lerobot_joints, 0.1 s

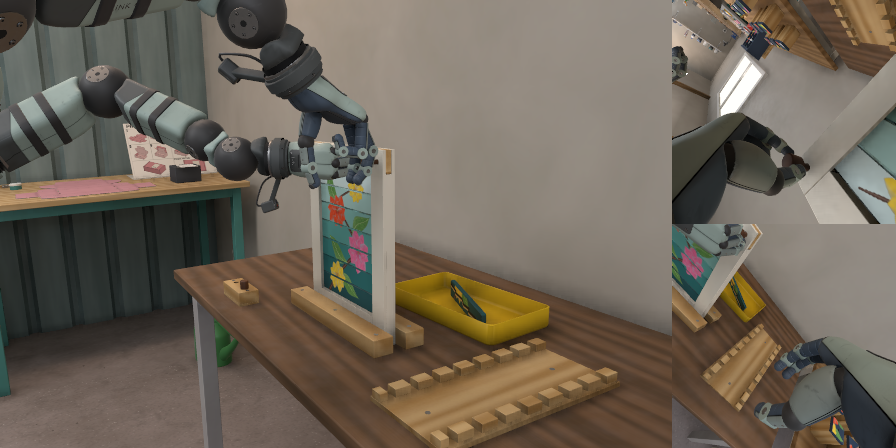R joints 162 49 43 99 67 -19 -45, 502 -321 333, 0 0 -100, 100 0 0, 40, tips 13 13 104, 20 65 106, 5 66 105, -8 34 55. L joints 120 4 52 84 -5 35 -138, 666 -114 318, 100 1 0, -1 100 1, 4, tips 14 -29 104, 14 -53 105, 5 -38 53, -8 -37 47. Torso joints 598. Base. Camera 174 -912 422, 47 86 -21, 87 -49 -3
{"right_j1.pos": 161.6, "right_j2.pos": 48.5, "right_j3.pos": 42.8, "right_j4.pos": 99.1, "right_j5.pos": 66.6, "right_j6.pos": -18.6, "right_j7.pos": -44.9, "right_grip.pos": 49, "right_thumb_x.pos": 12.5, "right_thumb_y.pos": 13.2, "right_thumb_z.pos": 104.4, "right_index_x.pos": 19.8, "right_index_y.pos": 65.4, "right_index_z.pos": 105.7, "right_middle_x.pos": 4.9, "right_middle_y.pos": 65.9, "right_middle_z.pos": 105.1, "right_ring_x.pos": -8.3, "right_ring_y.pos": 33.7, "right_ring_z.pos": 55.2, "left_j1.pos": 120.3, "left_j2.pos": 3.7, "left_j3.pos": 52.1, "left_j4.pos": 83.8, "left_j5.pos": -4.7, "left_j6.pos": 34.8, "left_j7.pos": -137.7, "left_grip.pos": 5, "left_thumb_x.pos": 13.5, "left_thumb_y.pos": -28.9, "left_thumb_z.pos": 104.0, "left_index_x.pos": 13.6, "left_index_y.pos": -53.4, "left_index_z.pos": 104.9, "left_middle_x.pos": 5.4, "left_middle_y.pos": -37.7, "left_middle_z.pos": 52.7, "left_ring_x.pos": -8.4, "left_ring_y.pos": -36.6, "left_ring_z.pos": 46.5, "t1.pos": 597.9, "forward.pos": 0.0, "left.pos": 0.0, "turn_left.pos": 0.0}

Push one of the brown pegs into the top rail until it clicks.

{"right_j1.pos": 161.5, "right_j2.pos": 48.4, "right_j3.pos": 42.8, "right_j4.pos": 99.0, "right_j5.pos": 66.6, "right_j6.pos": -18.6, "right_j7.pos": -44.9, "right_grip.pos": 50, "right_thumb_x.pos": 12.6, "right_thumb_y.pos": 12.4, "right_thumb_z.pos": 104.5, "right_index_x.pos": 19.6, "right_index_y.pos": 66.1, "right_index_z.pos": 105.6, "right_middle_x.pos": 4.9, "right_middle_y.pos": 66.2, "right_middle_z.pos": 105.6, "right_ring_x.pos": -8.3, "right_ring_y.pos": 33.7, "right_ring_z.pos": 55.1, "left_j1.pos": 120.2, "left_j2.pos": 4.6, "left_j3.pos": 50.2, "left_j4.pos": 83.2, "left_j5.pos": -8.9, "left_j6.pos": 31.8, "left_j7.pos": -139.4, "left_grip.pos": 0, "left_thumb_x.pos": 16.0, "left_thumb_y.pos": -49.4, "left_thumb_z.pos": 96.0, "left_index_x.pos": 16.6, "left_index_y.pos": -31.9, "left_index_z.pos": 95.9, "left_middle_x.pos": 5.5, "left_middle_y.pos": -37.7, "left_middle_z.pos": 52.6, "left_ring_x.pos": -8.3, "left_ring_y.pos": -36.7, "left_ring_z.pos": 46.5, "t1.pos": 597.9, "forward.pos": 0.2, "left.pos": 0.0, "turn_left.pos": 0.0}
